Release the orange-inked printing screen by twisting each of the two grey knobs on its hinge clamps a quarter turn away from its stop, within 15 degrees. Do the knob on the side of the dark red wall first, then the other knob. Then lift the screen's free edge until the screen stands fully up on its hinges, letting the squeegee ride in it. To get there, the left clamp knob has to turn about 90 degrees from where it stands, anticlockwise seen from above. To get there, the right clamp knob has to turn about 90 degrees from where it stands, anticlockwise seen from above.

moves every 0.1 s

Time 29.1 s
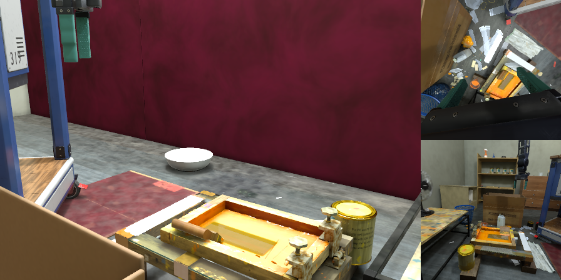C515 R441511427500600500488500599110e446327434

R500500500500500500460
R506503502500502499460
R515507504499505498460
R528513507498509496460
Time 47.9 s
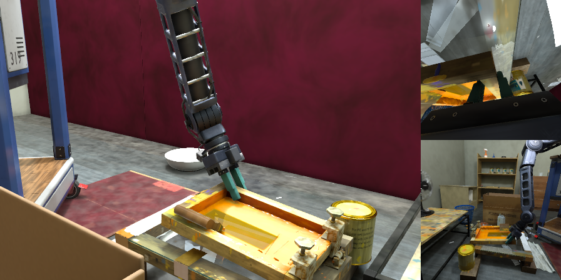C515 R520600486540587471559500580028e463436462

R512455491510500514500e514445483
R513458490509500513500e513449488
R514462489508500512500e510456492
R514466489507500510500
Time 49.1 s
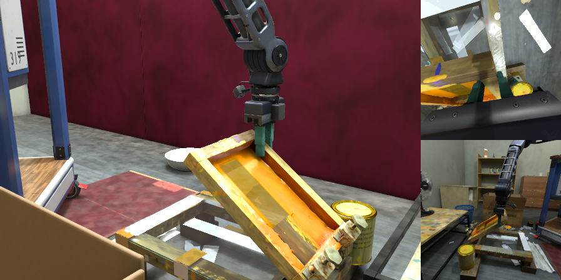C515 R533569476499600500559500581028e461414440

R528470480509500513500
R529471479509500513500
R528475479509500512500
R528478480508500511500
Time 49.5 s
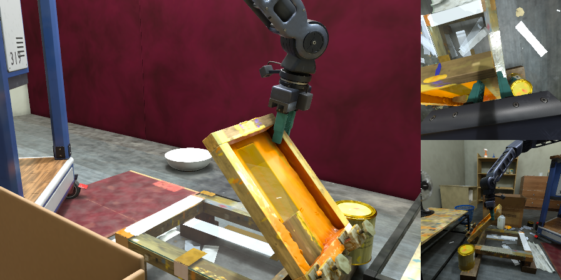C515 R541559470483598513559500581028e458421439

R525482482506500509500
R522486484505500508500
R519489486504500506500
R516491488503500505500
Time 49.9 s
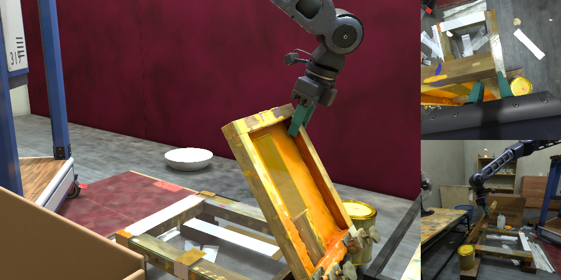C515 R548554465471593521559500581028e460430449

R512494492
R507497495500500501500
hold
hold
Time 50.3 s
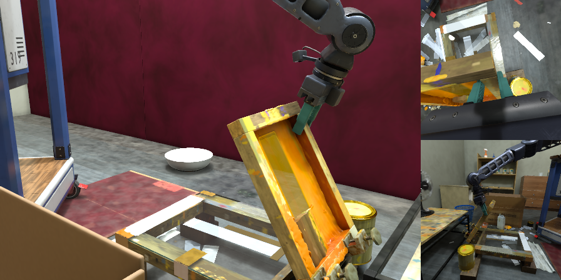C515 R549553464469592523559500581028e461434455

hold
R504499497498500498536
R502500498
R502500499
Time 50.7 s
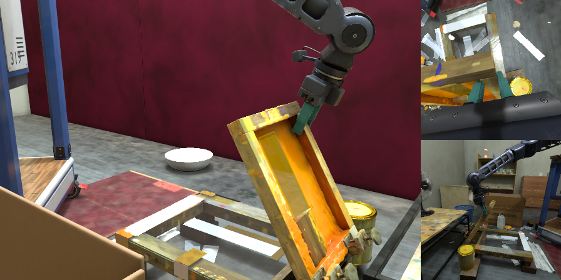C515 R550553464469592523559500581028e461433454

hold
R501500500
R500500500499500499500
hold
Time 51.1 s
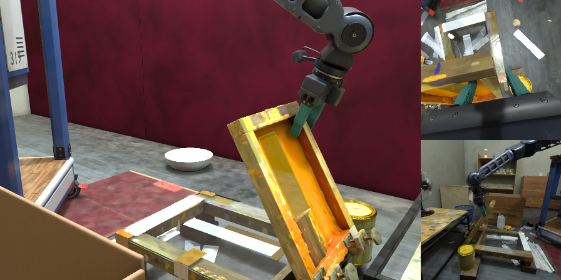C515 R550553464470593522559500581064e461432453

hold
hold
R503491498498500497500
R506481495496500494500
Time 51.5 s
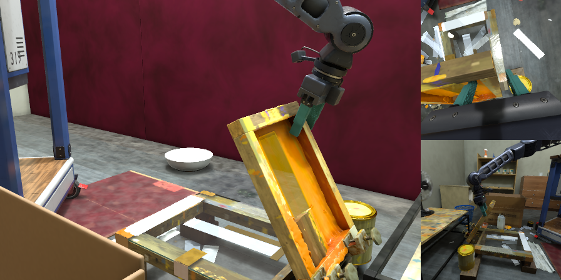C515 R550553464471593521559500581064e461431452

R509468493494500491500
R509463493493500490500
R508456494492500488500
R506452495491500487500
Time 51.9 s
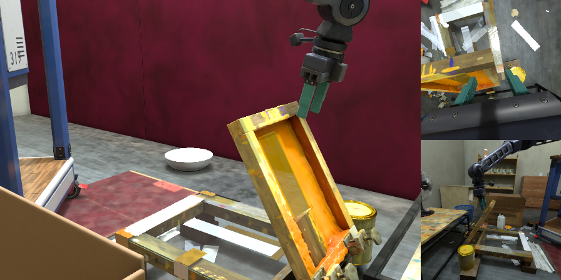C515 R553541461482598513559500580064e460415439

R504449497490500487500
R502449499490500487500
R500454500491500488500e498433488
R499461500493500490500
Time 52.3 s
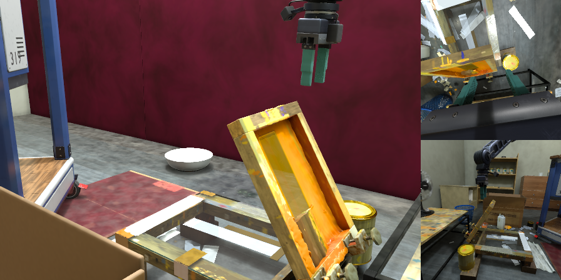C515 R554524460498600501559500580064e459391431

R499475501496500493500
R500488500498500497500
R500497500
hold
